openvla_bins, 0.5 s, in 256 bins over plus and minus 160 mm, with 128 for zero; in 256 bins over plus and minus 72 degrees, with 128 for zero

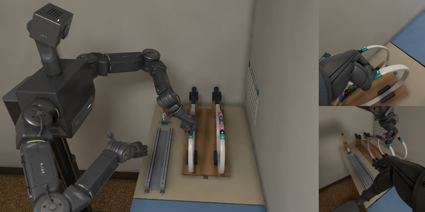R -114 190 1184, -27 40 87, 87 -29 40, 81, tips 13 -10 103, 18 89 104, 3 90 105, -11 90 102, -24 88 86. L 140 126 1275, 8 83 56, -99 -1 16, 0, tips 17 -37 68, 15 -38 104, 5 -37 62, -9 -34 56, -18 -33 50. Base. Camera 1097, -8 -83 -56

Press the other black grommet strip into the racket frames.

128 128 129 128 128 128 255 128 128 128 128 128 128 128 128 128 128 128 128 128 128 128 130 111 138 128 128 128 0 128 128 128 129 130 128 128 128 128 128 128 128 128 128 128 128 128 128
